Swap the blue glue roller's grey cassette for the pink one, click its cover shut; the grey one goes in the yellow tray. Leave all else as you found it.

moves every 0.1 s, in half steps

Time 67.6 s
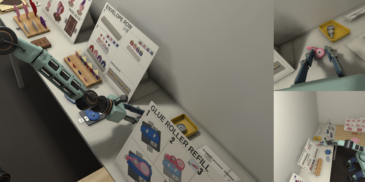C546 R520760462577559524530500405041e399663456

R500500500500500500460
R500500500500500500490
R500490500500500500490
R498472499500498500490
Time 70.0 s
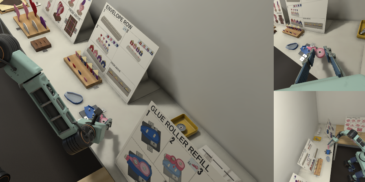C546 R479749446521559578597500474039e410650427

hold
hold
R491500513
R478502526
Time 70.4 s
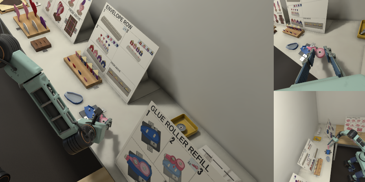C546 R478749447520559578597500475039e409649427

R466502544
R460504553
R458504556
R461504551499500502500
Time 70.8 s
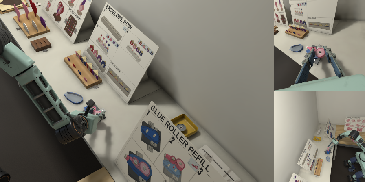C546 R470750457521559578597500474039e402645431

R472510536
R484516518
R495516505
R498512500
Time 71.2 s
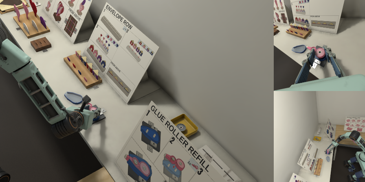C546 R466753463520560578597501474039e400645433

R500510500
R500510500
R502512500
R500512500
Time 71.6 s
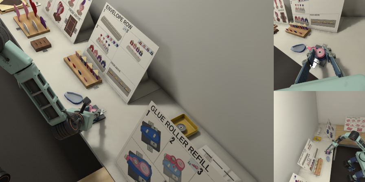C546 R466755463520559578597501474039e402646433

R500514500
R500512498
R500510498
R498508500
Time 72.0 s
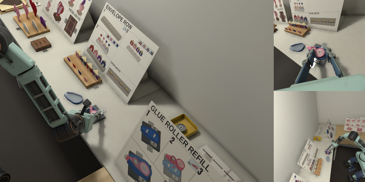C546 R466758463520559578597501475039e404648434

hold
hold
R500504500500500500533
hold
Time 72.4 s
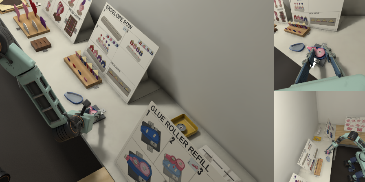C546 R466758463520559578597500474040e404648434

hold
R500504498
hold
hold
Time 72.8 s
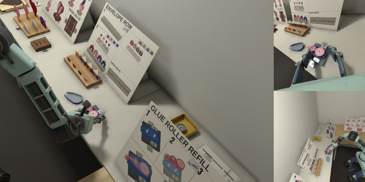C546 R466758462520559578597501474072e404648434

R500496502e494500508
R500482502500502500500
R497466505500504500500
R492460508500514500500
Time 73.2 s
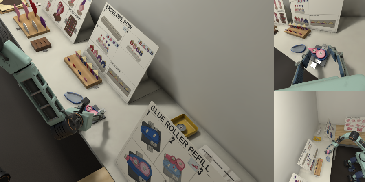C546 R466754463523559577596500472072e401646434

R487466516498524500500
R483480521498532500500
R481490523500536500500
R479496524500536500500
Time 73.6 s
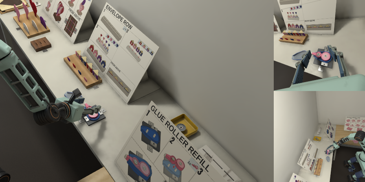C546 R462750468541559569586500449072e387637433

R479496524500536500500
R477494524498536500500
R479494522498538500500
R479496522500538500500
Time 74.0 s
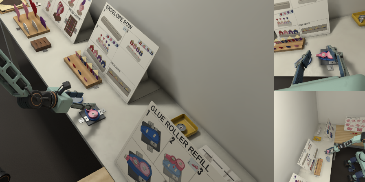C546 R458749473558560555569500427072e373632433

R479498522500538500500
R479498524500538500500
R477498524498538500500e419514549
R479502522498538500500e402530568
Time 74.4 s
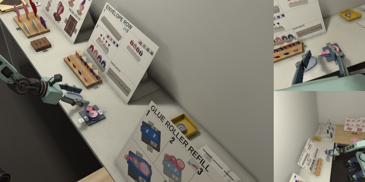C546 R453748478570561537546500411072e358632440

R479502524500538500500e381552583
R479502524500538500500e369572586
R480502526500538498500
R480504526501538498500
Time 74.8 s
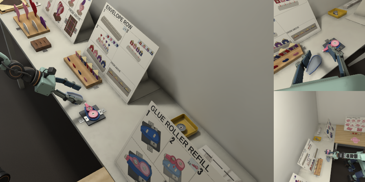C546 R448749483578561515520500402072e332646457

R480506526500538500500
R479508524500538500500
R477510524500536500500
R477510522500536500500
